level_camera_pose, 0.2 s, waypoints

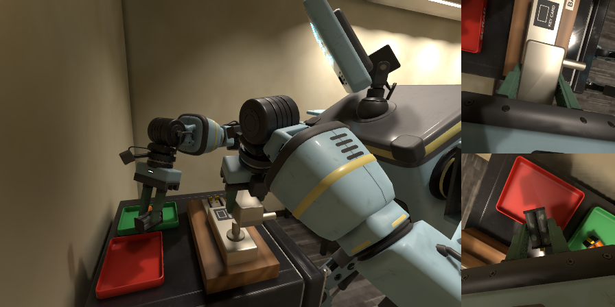R -189 302 476, -17 94 -30, -86 1 51, 31. L 36 234 418, -12 92 36, 95 0 30, 49. Base. Camera 413, 1 28 96, 100 -4 0
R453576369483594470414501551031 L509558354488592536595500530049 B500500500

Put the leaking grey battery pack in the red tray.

R449584365482594471415500553000 L509558354488592536595500530040
